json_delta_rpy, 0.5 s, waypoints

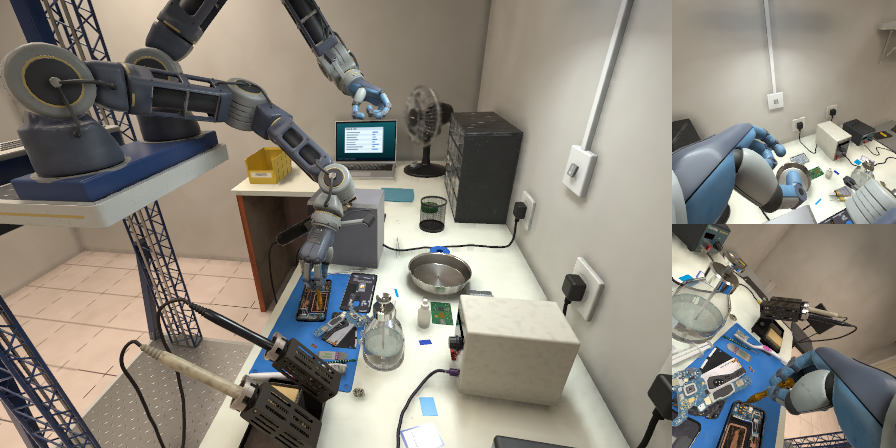R 642 -102 101, -4 -12 -99, -25 -96 13, 0, tips 15 36 103, 20 46 105, 3 48 105, -9 32 49. L 723 155 389, 0 -71 -71, -100 0 0, 14, tips 14 -21 91, 14 -58 92, 5 -36 62, -9 -34 55. Camera 813 -630 516, -21 87 -45, 98 20 -6

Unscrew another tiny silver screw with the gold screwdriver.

{"right": {"position": {"x": 0.8, "y": -0.2, "z": -2.8}, "thumb": {"thumb_x": -1.9, "thumb_y": 11.7, "thumb_z": -4.9}, "index": {"index_x": -1.7, "index_y": -7.0, "index_z": -3.1}, "middle": {"middle_x": 0.8, "middle_y": -10.2, "middle_z": -5.0}, "ring": {"ring_x": 0.0, "ring_y": -0.1, "ring_z": 0.0}}, "left": {"position": {"x": -0.6, "y": -0.1, "z": -0.2}, "rotation": {"roll": 0.6, "pitch": 0.1, "yaw": -0.2}, "grip": 0.18, "thumb": {"thumb_x": 0.3, "thumb_y": -0.2, "thumb_z": 0.1}, "index": {"index_x": 0.8, "index_y": 0.1, "index_z": 0.1}, "middle": {"middle_x": 0.0, "middle_y": 0.0, "middle_z": -0.5}, "ring": {"ring_x": 0.0, "ring_y": 0.1, "ring_z": -0.8}}}
